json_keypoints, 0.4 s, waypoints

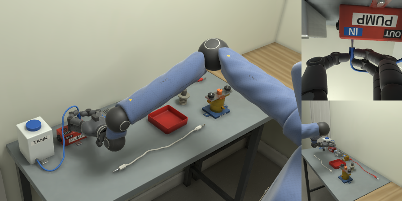R 980 3 100, 98 -11 -15, 11 99 1, 6, tips 0 -16 158, 15 14 160, -15 10 161. Base. Camera -104 751 1072, 56 -61 -56, -70 -71 6
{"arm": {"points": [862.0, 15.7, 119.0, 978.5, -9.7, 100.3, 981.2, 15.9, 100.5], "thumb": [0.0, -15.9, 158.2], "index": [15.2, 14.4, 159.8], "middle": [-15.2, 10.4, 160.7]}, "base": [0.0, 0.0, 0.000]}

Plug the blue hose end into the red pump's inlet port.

{"arm": {"points": [861.7, 15.8, 117.2, 978.4, -6.7, 98.3, 980.6, 13.2, 98.5], "thumb": [0.0, -8.1, 153.9], "index": [15.2, 8.1, 156.9], "middle": [-15.2, 2.9, 156.4]}, "base": [-0.2, 0.0, 0.000]}
